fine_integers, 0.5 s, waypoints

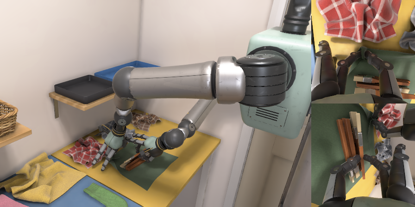R 537 18 850, 75 -7 -66, 66 -5 75, 3, tips 0 -14 144, 23 84 143, 0 7 146, -23 80 144. L 641 95 827, 28 -1 -96, 5 -100 2, 0, tips 0 12 146, 23 -87 142, 0 -5 147, -23 -77 145. Base. Camera -24 854 1549, 47 -79 -41, -84 -54 8
53701,1819,84961,17786,16341,7290,346,0,-1428,14408,2303,8438,14290,0,688,14592,-2303,8025,14438,64116,9533,82678,30945,826,4453,0,0,1157,14624,2303,-8668,14157,0,-499,14709,-2303,-7740,14538,0,0,0

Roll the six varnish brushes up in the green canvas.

53433,1896,85203,17787,16345,7294,425,0,-1531,14408,2303,8538,14240,0,795,14595,-2303,8051,14456,64109,9551,82685,30944,826,4454,0,0,-441,13924,2303,-8758,14057,0,1445,13683,-2303,-7687,14515,11,11,1
